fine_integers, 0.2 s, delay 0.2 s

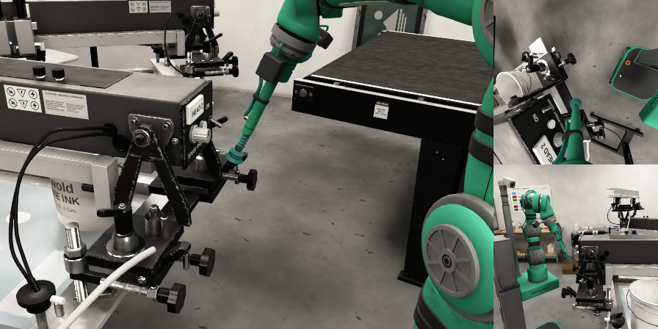R 72 -443 1176, 28 -26 -92, -45 82 -36, 40. Camera 436 197 1528, -47 -77 -44, -86 50 4
7165,-44345,117603,-7497,27946,-4819,4000

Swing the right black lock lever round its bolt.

1043,-51716,117405,-7377,27820,-5382,4000
